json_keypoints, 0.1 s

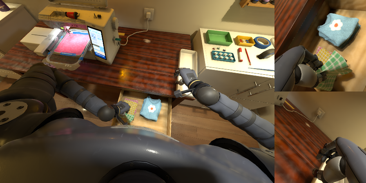R 453 -162 327, 37 11 -92, 88 27 39, 23, tips 15 28 124, 21 66 125, 4 66 125, -12 66 122, -28 68 109. L 221 118 170, -17 9 -98, -86 47 19, 2, tips 15 -38 125, 21 -55 125, 4 -54 124, -12 -55 122, -28 -58 109. Base. Camera 110 11 802, 41 8 -91, 19 -98 0
{"right": {"points": [408.9, -175.3, 437.6, 434.7, -167.4, 318.7, 472.2, -155.8, 335.3], "thumb": [14.9, 28.1, 124.2], "index": [20.7, 65.6, 125.2], "middle": [3.9, 65.7, 125.1], "ring": [-12.2, 66.1, 121.7], "little": [-27.8, 68.2, 108.9]}, "left": {"points": [241.5, 107.3, 287.4, 211.6, 123.4, 171.8, 230.3, 113.3, 167.5], "thumb": [14.9, -37.8, 124.8], "index": [20.5, -55.1, 125.1], "middle": [4.1, -53.9, 124.3], "ring": [-12.4, -55.4, 122.0], "little": [-27.6, -58.3, 109.2]}, "base": [0.0, 0.0, 0.000]}

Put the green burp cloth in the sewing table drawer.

{"right": {"points": [408.9, -175.4, 437.6, 434.8, -167.4, 318.7, 472.2, -155.8, 335.3], "thumb": [14.9, 28.2, 124.2], "index": [20.7, 66.2, 125.6], "middle": [3.9, 65.6, 125.1], "ring": [-12.0, 66.0, 121.6], "little": [-27.7, 68.2, 108.9]}, "left": {"points": [220.2, 111.0, 274.2, 190.8, 126.3, 158.4, 208.3, 117.2, 154.5], "thumb": [15.4, -41.6, 123.8], "index": [20.4, -52.2, 124.1], "middle": [4.3, -52.7, 123.7], "ring": [-12.3, -55.4, 122.0], "little": [-27.5, -58.4, 109.1]}, "base": [0.2, 0.0, 0.000]}
